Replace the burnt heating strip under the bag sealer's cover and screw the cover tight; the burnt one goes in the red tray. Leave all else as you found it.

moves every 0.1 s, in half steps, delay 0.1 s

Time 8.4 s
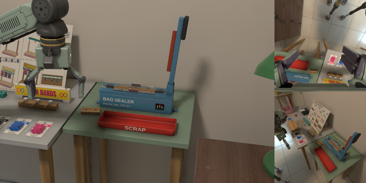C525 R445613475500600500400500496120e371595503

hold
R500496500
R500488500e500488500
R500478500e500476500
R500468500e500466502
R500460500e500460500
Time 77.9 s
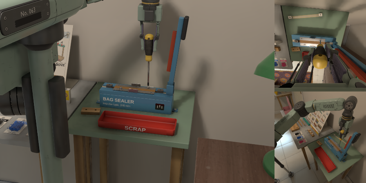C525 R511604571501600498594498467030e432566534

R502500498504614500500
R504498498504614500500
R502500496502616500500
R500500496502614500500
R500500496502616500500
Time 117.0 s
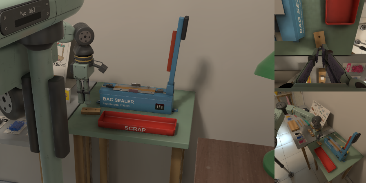C525 R452652553500600500480500402009e372576514

R500500500
hold
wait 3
R500504500
R500508500
R500512500
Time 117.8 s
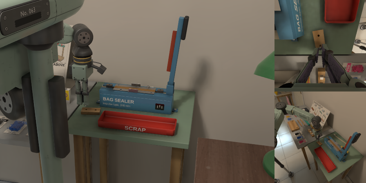C525 R452653553500600500480500402009e372576514

R500516500
R500518498
R500518498
R500514500
R500508502
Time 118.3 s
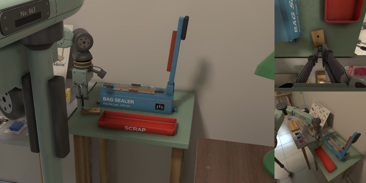C525 R452657553500600500480500402009e372579515

hold
R500502500
hold
R500500500
R500500500500498500511
hold
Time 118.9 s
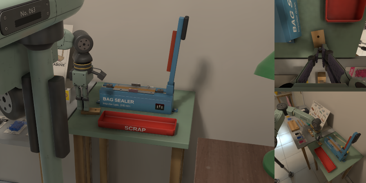C525 R452658553500600500481500402010e372579515

hold
hold
hold
hold
hold
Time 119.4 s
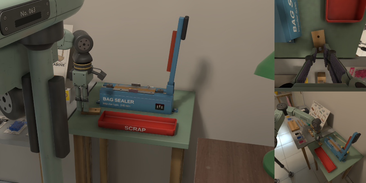C525 R452658553500600500481500402021e372579515

hold
hold
R500490500
R500478500
R500462500500502500500
R504450500500504500500
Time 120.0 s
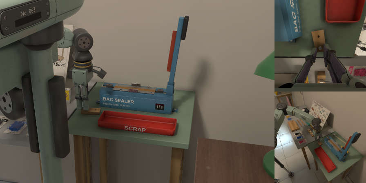C525 R452655553500600500481500402021e372576514

R518446505500514500500
R538450511500526500500
R561464518500544500500
R581476525500560500500
R595482529500570500500
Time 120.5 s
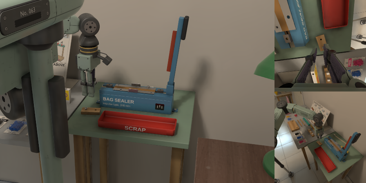C525 R462642556500600500456500410021e382574521

R601486529500574500500
R605488529500578500500
R603490529502578500500
R605488531502580498500
R601488531502576498500
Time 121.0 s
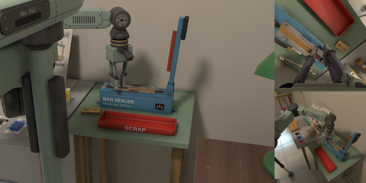C525 R490639565500600500408500462021e408578534

R591490527502568500500
R581492523502562500500
R561494518500546500500
R540496513500530500500
R518498507502514498500
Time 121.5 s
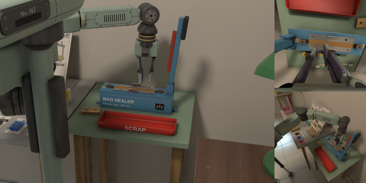C525 R511636571499600499401500515021e428580538

R504498502
hold
hold
hold
hold
hold
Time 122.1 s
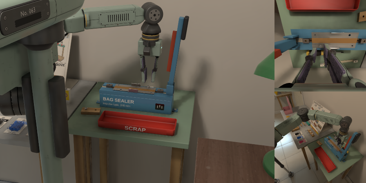C525 R512636572500600500402500519021e428580538

R500508500
R500516500
R500522500
R500524500
R500522500
R500514500
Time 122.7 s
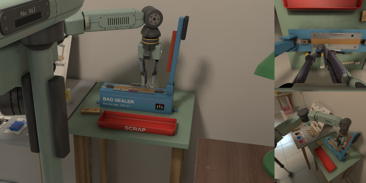C525 R512641572500600500402500519021e428583538

hold
hold
R500500500500500500479
hold
hold
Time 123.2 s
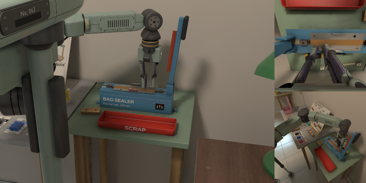C525 R512642572500600500402500519017e428583539

hold
hold
hold
hold
hold
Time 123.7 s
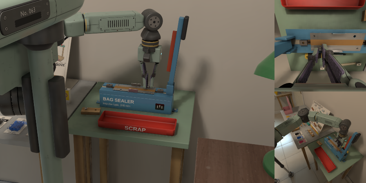C525 R512642572500600500402500519010e428583539

hold
hold
R500496502
R500490500
R500478500
R498468500
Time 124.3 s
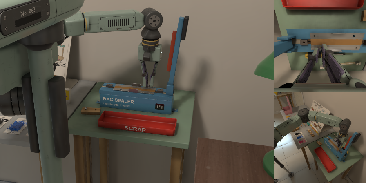C525 R512640572500600500402500519010e428582538

R486464496
R472466491
R450478484
R433494476
R417510471
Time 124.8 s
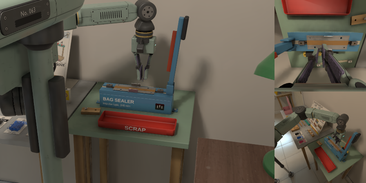C525 R502633568501600501402500519010e417578536

R407518469
R403522467
R403522467
R405522467
R409524469
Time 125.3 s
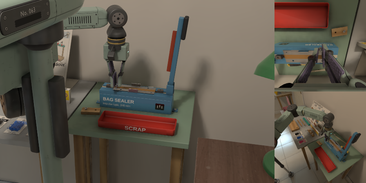C525 R477638559501600501402501519010e391580528

R423534474
R441542478
R464546487
R482546493
R492540498
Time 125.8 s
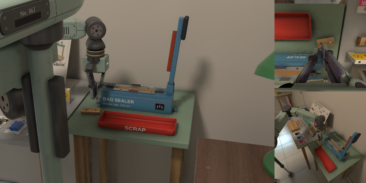C525 R463649554500600500402500519010e379585521

R500524500
R500512500
hold
R500500500
hold
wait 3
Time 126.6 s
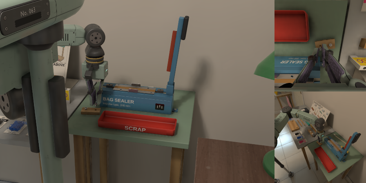C525 R463653554500600500402500519010e378587522

R500502500
R500508500
R500514500
R500516500
R500518500
R500518500
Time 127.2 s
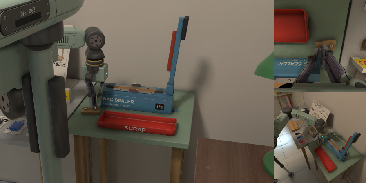C525 R463656554500600500402500519010e378589522

R500514500
R500508500
R500504500
hold
hold
R500500500500500500511
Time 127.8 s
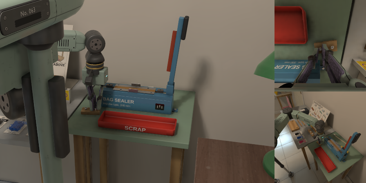C525 R463658554500600500402500519010e378590522

hold
hold
hold
hold
hold
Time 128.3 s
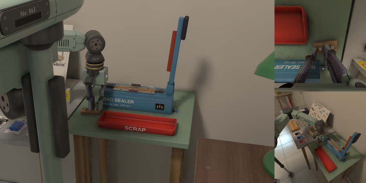C525 R463658554500600500402500519021e378590522

hold
hold
hold
hold
hold
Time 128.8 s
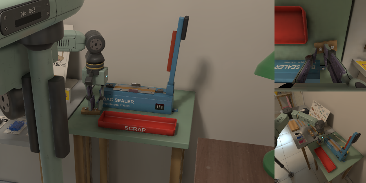C525 R463658554500600500402500519021e378590522

hold
R500498500
R500492500
R500482500
R500466500
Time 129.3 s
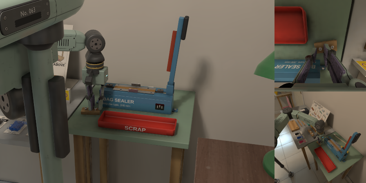C525 R463657554500600500402500519021e378589522

R502452500500498500500
R512446504500488500500
R524448509500472500540
R542458515500448500540
R555468522500430500540
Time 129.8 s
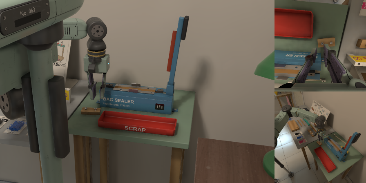C525 R466644555500600500400500504024e383581524

R569476526500414500540
R575482528500404500537
R581482531500398500500
R579482529500400500500
R571486526502410498500
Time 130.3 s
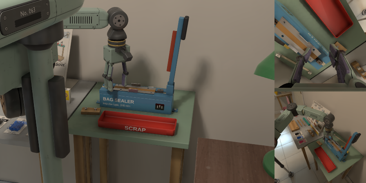C525 R486638563499600499431499427066e404574532

R561488524502422498500
R543490517500444498500
R528494511500464500500
R512498504502484500500
hold
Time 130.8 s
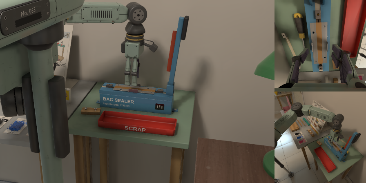C525 R499636568500600499480499402072e415572534

hold
R500500500500500500500
R500500500
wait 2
R500508500
R500518500
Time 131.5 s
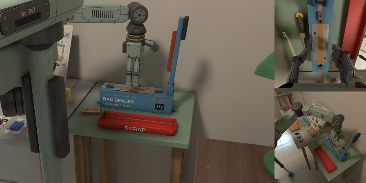C525 R499636568500600500480500402072e415572534

R500530500
R500532500
R500526500
R500516500
hold
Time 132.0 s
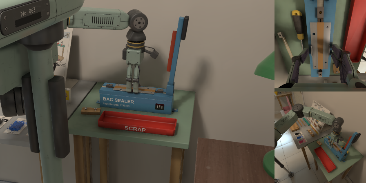C525 R499643568500600500480500402072e415575535

hold
R500500500500500500460
R500500500500500500460
R500500500500500500460
R500500500500500500460
R500500500500500500460
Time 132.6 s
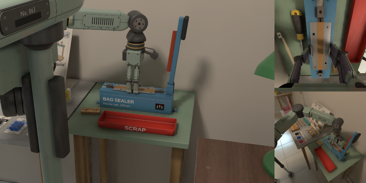C525 R499643568500600500480500402057e415575535

R500500500500500500490
R500500500500500500490
R500500500500500500490
hold
hold
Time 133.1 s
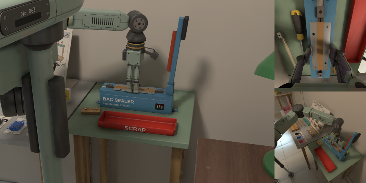C525 R499643568500600500480500402055e415575535

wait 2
R500496500
R500490500
R500478500
R498468498
R488464492500504500500
R475470483500510500500
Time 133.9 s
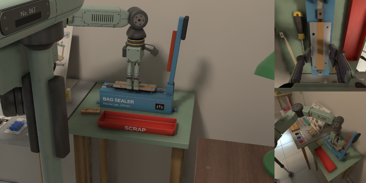C525 R498638568500600500480500402055e414572534

R455486471500518500500
R439504458500524500500
R428518450498528500500
R420526443498530500500
R416532441498532500500
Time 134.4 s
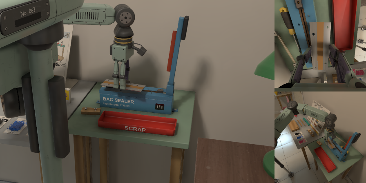C525 R483638557500600501460501408055e395572527

R418532443498534502500
R418532443498534502500
R416532443498532500500
R420532443498530500500
R426534448500530502500
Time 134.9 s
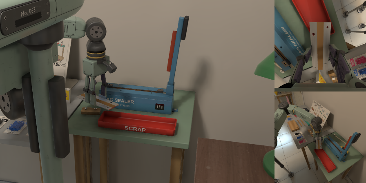C525 R461646541501600500434501425055e372577514

R439536458500524502500
R453536468498518502500
R475530481498510500500
R490520492500504500500
R496510498
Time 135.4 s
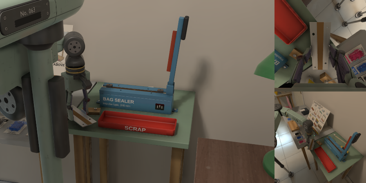C525 R448655532501600500422501437055e363581505

hold
hold
hold
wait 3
R500506500
R500512500
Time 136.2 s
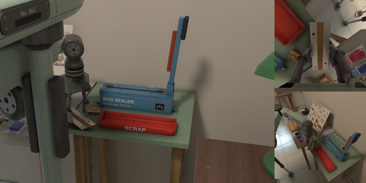C525 R448656532500600500422500437055e363582505

R500516500
R500520500
R500518500
R500512500
hold
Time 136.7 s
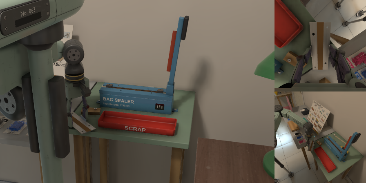C525 R448661532500600500422500437055e363584506

hold
R500500500500500500515
hold
hold
hold
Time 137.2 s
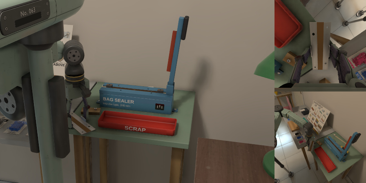C525 R448661532500600500422500437069e363584506

hold
hold
R500490500
R502478502
R508464510500496500500
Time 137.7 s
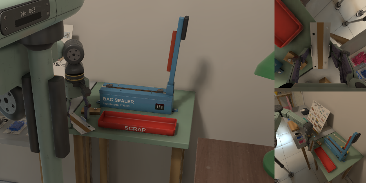C525 R448659532500600500422500437070e363582506

R517456523500488500462
R529454543500478500500
R540454565500468500460
R551460580500462500465
R555464584500458500500
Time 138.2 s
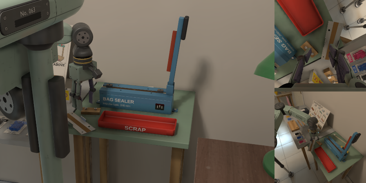C525 R457647546500600500439500421046e373576514

R557464588500456500500
R557466586500458500500
R553468580502460500500
R548470574502464498500
R532480553502474500500
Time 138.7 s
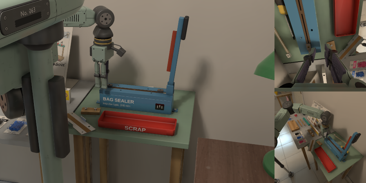C525 R472637568500600499473499404027e392573526

R519488533502484500500
R509494516
R502498504502498500500
R500500500
hold
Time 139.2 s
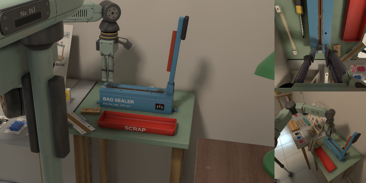C525 R474636573500600500481500402027e396572528

hold
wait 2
R500510500
R500520500
R500528500
R500532500
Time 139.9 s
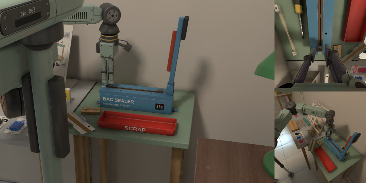C525 R474639573500600500481500402027e396574529

R500526500
R500516500
hold
hold
R500500500500500500473
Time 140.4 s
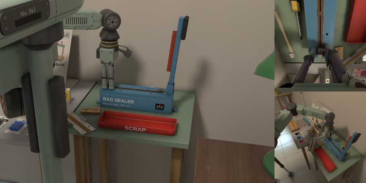C525 R474643573500600500480500402027e396575529

hold
hold
hold
hold
hold
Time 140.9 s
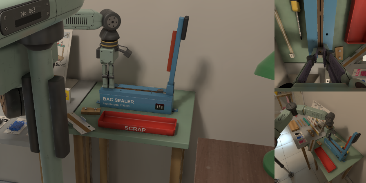C525 R474643573500600500480500402015e396575529

hold
hold
hold
hold
R500496500
R500490500
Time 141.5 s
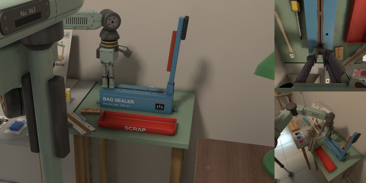C525 R474643573500600500480500402014e396575529

R500480500
R498472500
R496466492
R493468480
R483482461
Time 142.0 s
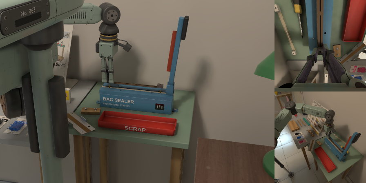C525 R473636571500600500480500402014e394572527

R476502443
R474524425
R481540413
R499546412
R517544414
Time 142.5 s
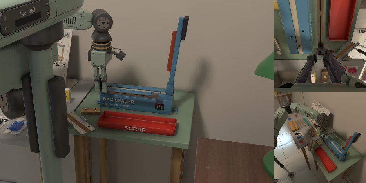C525 R469642551500600501480501402014e384571521

R531540421
R536536431
R530526451
R519516469
R511508484
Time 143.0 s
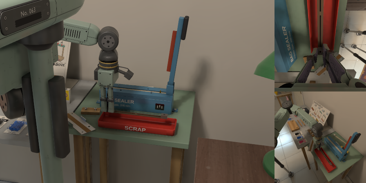C525 R477651535499600500481500402014e389572525

hold
hold
hold
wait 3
R500506500500500498500
R500512500
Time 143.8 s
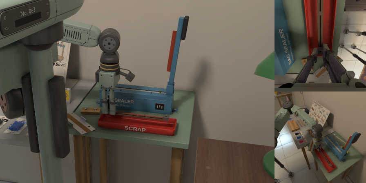C525 R477651534500600500480500402014e389573525

R500522500
R500528500
R500528500500500498500
R502522498
R500516500
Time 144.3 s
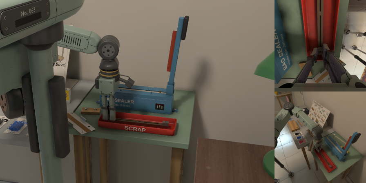C525 R477658534501600500481500402014e389576526

R500510500
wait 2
R500500500
hold
R500500500500500500513
hold
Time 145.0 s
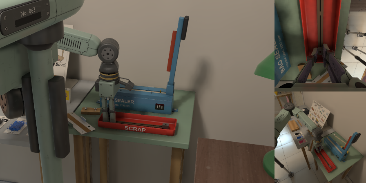C525 R477659534501600500481500402015e389577526

hold
hold
hold
hold
R500490500
R500478500
